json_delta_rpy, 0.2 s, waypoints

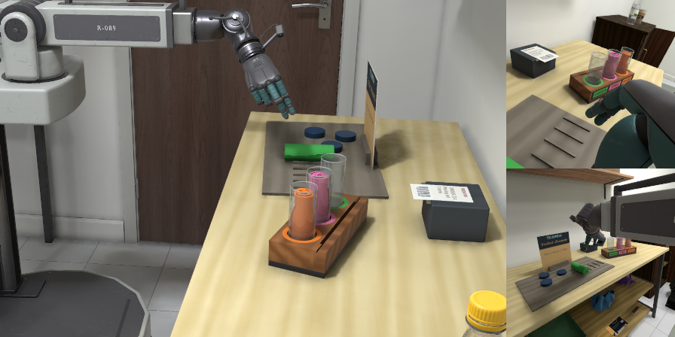R 669 -157 156, 46 -3 -89, 10 -99 8, 67, tips 15 6 122, 24 89 123, 7 88 123, -8 32 78, -18 32 70. Base. Camera 605 -1795 668, 0 93 -38, 100 1 2

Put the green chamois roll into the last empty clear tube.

{"arm": {"position": {"x": 6.1, "y": 32.3, "z": -35.0}, "rotation": {"roll": 4.4, "pitch": -3.0, "yaw": -5.6}, "grip": 0.73, "thumb": {"thumb_x": 0.0, "thumb_y": -0.1, "thumb_z": 0.0}, "index": {"index_x": 0.0, "index_y": 0.2, "index_z": 0.2}, "middle": {"middle_x": 0.0, "middle_y": 0.2, "middle_z": 0.0}, "ring": {"ring_x": 0.0, "ring_y": 0.0, "ring_z": -0.2}, "little": {"little_x": 0.2, "little_y": -0.1, "little_z": -0.4}}, "base": {"forward": -0.1, "left": 0.0, "turn_left": 0.0}}
